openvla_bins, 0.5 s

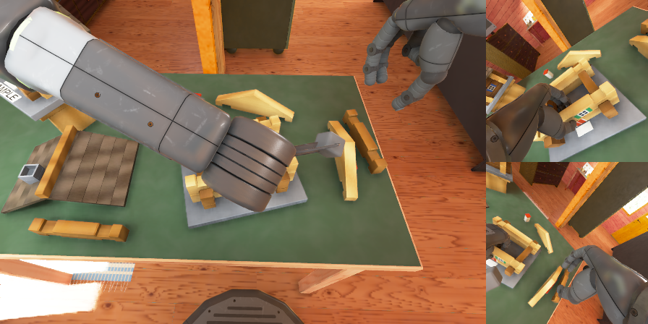R 191 -98 312, 0 55 83, -25 -81 54, 35, tips 15 22 124, 24 72 125, 6 72 125, -10 40 66, -22 39 60. L -3 19 449, 1 54 84, 23 82 -53, 21, tips 16 -27 125, 24 -64 126, 7 -64 126, -10 -42 56, -22 -42 51. Base. Camera 457, -1 -55 -83

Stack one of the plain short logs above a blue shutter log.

128 128 128 128 128 128 94 128 128 128 128 128 128 128 128 128 128 128 128 128 128 128 125 113 107 128 128 128 121 128 140 128 128 116 128 128 116 128 128 129 131 128 128 130 128 128 128
